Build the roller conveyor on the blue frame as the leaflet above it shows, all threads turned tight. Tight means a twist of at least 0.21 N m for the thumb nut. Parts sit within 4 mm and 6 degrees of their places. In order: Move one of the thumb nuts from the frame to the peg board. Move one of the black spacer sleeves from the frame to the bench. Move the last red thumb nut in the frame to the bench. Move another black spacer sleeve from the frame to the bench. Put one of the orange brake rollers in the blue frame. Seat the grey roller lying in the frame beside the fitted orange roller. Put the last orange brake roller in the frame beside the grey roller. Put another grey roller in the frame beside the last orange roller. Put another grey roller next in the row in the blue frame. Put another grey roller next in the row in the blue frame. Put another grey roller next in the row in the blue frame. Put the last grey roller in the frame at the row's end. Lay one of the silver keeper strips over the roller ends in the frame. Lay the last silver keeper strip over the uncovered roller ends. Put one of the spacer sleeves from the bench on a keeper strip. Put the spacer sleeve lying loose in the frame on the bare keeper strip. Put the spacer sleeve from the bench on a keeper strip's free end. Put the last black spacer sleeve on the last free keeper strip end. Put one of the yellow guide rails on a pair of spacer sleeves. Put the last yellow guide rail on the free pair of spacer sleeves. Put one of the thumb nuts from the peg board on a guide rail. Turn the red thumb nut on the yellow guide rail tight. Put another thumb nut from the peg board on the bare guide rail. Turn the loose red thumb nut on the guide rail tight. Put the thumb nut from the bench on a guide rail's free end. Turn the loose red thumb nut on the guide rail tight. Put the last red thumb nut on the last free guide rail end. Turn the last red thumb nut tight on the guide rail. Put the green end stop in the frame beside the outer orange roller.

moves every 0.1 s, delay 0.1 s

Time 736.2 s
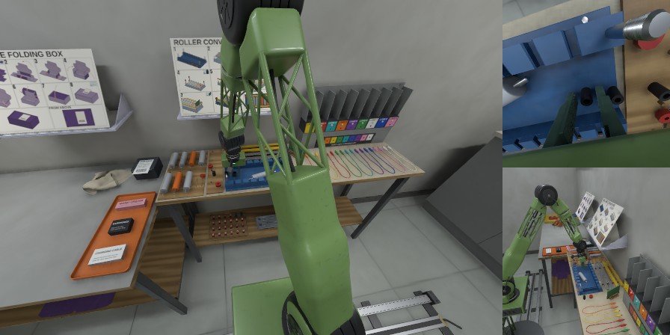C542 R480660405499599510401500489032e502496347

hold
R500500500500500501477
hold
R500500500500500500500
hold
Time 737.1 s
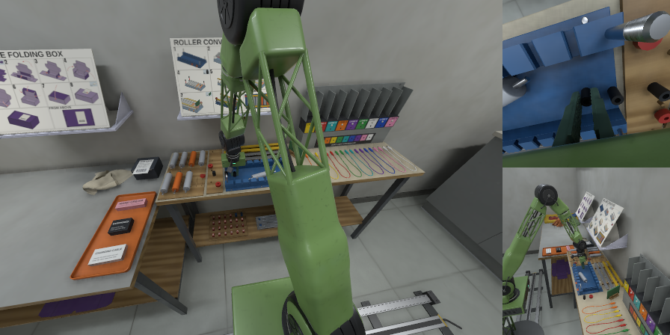C542 R480660405499599510401500489017e503496347

R515484504500499500500
R530486508500497500500
R544491512500496500500
R552494514500496500500
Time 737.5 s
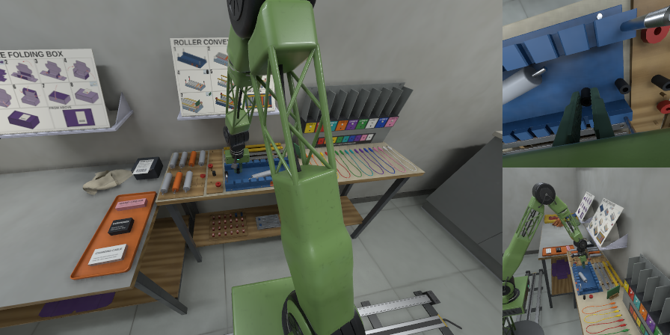C542 R489655407498599510401499486017e512492345

R553493514500496499500
R552494515500496499500
R552494515500496500500
R552493514500496500500
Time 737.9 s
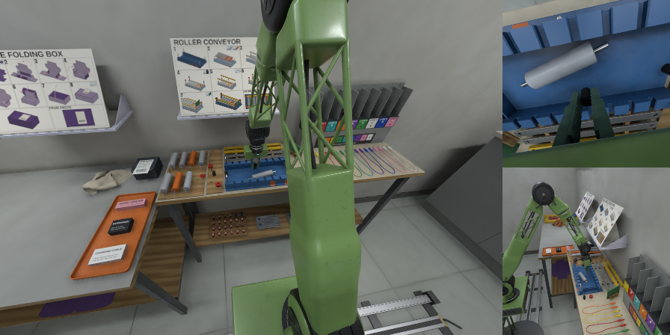C542 R512652413497599510402499480017e526491346

R553493514500496499500
R552493514500496499500
R552494515500496499500
R552494514500496500500
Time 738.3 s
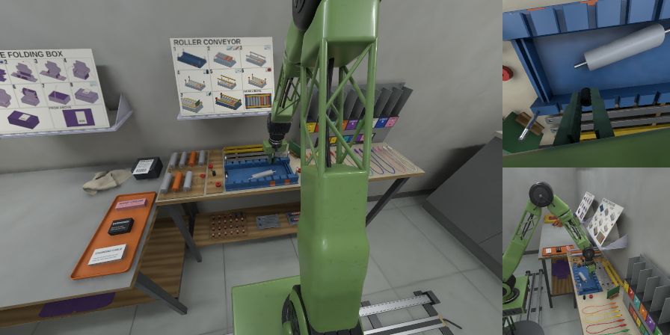C542 R535649418497600509403499474017e540491347

R552496514500495500500
R549502513501495499500
R543510512501496499500
R534515510500497499500
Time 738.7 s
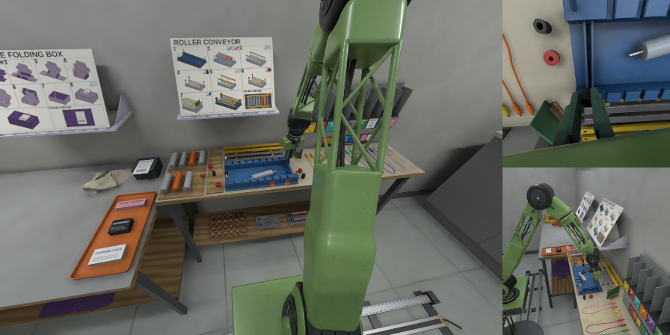C542 R559649424496599510406500466017e552493350

R524517507500498500500
R514514504500498500500
R509511502
hold
